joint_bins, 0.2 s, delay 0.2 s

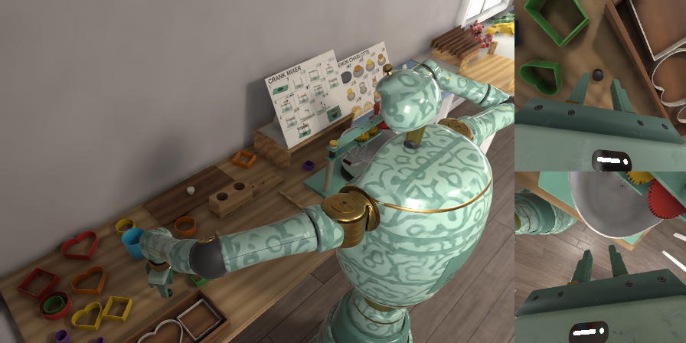R joints 109 103 -84 136 -126 133 -60, 256 -419 1118, 0 2 -100, 71 -71 -1, 31. L joints 91 69 -120 73 -100 67 -155, 427 548 864, -1 1 -100, -66 75 1, 40. Torso joints 373. Base. Camera -294 813 1943, 57 -50 -65, -66 -75 0

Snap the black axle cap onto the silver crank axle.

128 128 128 128 128 128 128 71 121 124 129 122 132 122 127 93 128 128 128 128
